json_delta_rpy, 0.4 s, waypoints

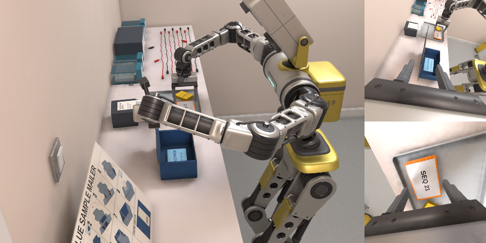R 403 -344 944, 0 0 -100, 100 -1 0, 83. L 525 195 1184, -1 -82 -57, -100 0 0, 52. Base. Camera 485 1296 1823, -3 -85 -52, -100 6 -4

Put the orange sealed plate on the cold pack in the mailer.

{"right": {"position": {"x": -0.5, "y": 0.7, "z": -44.5}, "grip": 0.89}, "left": {"position": {"x": 0.1, "y": 0.0, "z": 0.0}}, "base": {"forward": 0.0, "left": -0.1, "turn_left": 0.0}}
